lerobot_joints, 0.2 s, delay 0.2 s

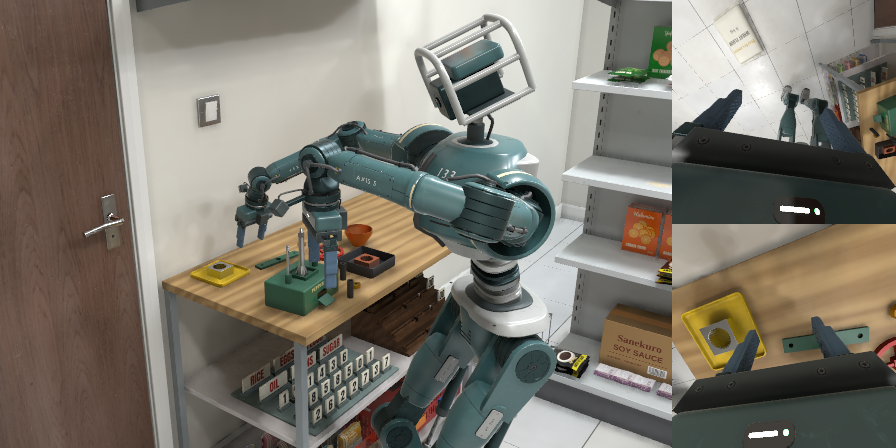R joints 86 75 -110 71 -97 59 59, 450 -614 80, 13 -23 -97, -84 -53 1, 74. L joints 122 50 -104 101 112 -97 50, 442 238 353, 0 0 -100, 0 -100 0, 110. Torso joints 414. Base. Camera 741 1422 904, -25 -90 -35, -96 27 0
{"right_j1.pos": 86.0, "right_j2.pos": 75.0, "right_j3.pos": -109.9, "right_j4.pos": 71.2, "right_j5.pos": -97.3, "right_j6.pos": 59.1, "right_j7.pos": 59.0, "right_grip.pos": 67, "left_j1.pos": 121.6, "left_j2.pos": 49.6, "left_j3.pos": -103.5, "left_j4.pos": 100.5, "left_j5.pos": 111.7, "left_j6.pos": -97.0, "left_j7.pos": 49.8, "left_grip.pos": 100, "t1.pos": 413.7, "forward.pos": 0.0, "left.pos": 0.0, "turn_left.pos": 0.0}

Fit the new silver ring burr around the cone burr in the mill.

{"right_j1.pos": 85.9, "right_j2.pos": 75.2, "right_j3.pos": -109.9, "right_j4.pos": 71.2, "right_j5.pos": -97.3, "right_j6.pos": 58.9, "right_j7.pos": 59.0, "right_grip.pos": 67, "left_j1.pos": 121.6, "left_j2.pos": 49.5, "left_j3.pos": -103.5, "left_j4.pos": 100.7, "left_j5.pos": 111.8, "left_j6.pos": -97.1, "left_j7.pos": 50.0, "left_grip.pos": 100, "t1.pos": 413.7, "forward.pos": 10.3, "left.pos": 11.4, "turn_left.pos": 7.2}
